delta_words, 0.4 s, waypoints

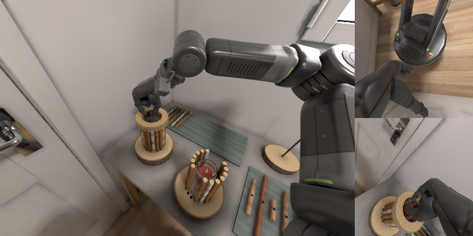R -76 260 320, 0 100 9, -95 -3 30, 6, tips 15 32 124, 16 62 125, 6 43 74, -10 41 66, -21 39 60. L -298 631 -64, -48 88 -4, -88 -48 2, 96, tips 15 12 123, 21 -106 124, 4 -106 125, -13 -107 122, -28 -104 102. Base. Head -24 32. Camera 1271, 4 65 76, 100 -7 0

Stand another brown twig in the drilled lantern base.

R right 91 down 14 away 142 tipnear 5 cw 15t500500500i500500500m500500499l500500500 L right 0 tipaway 0 B500500500
